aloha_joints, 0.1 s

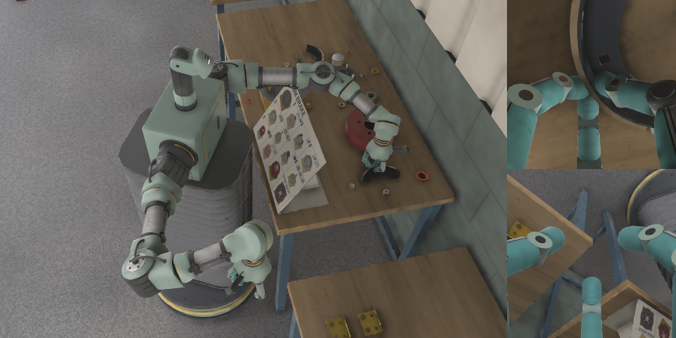R joints 133 75 -109 106 -127 139 28, 380 -451 271, 0 0 -100, -64 77 0, 50, tips 0 -33 147, 29 16 147, -28 17 147. L joints 93 22 -115 50 -97 87 -52, 651 234 34, 0 0 -100, 61 -79 0, 1, tips 0 11 145, 5 -6 143, -5 -6 143. Torso joints 332. Base. Camera 547 -989 1518, -18 58 -80, 96 29 0
[1.626, 0.376, -2.011, 0.878, -1.697, 1.518, -0.912, 0.01, 0.000, 0.011, 0.145, 0.005, -0.006, 0.143, -0.005, -0.006, 0.143, 2.324, 1.306, -1.909, 1.844, -2.210, 2.426, 0.495, 0.35, 0.000, -0.033, 0.147, 0.029, 0.016, 0.147, -0.028, 0.017, 0.147, 0.332, 0.000, 0.000, 0.000]

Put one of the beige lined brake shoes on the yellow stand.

[1.645, 0.382, -2.013, 0.893, -1.697, 1.531, -0.910, 0.34, 0.000, -0.025, 0.117, -0.031, 0.018, 0.102, 0.031, 0.018, 0.102, 2.325, 1.307, -1.909, 1.845, -2.211, 2.426, 0.495, 0.35, 0.000, -0.033, 0.147, 0.028, 0.017, 0.147, -0.028, 0.017, 0.147, 0.332, 0.000, 0.000, 0.000]
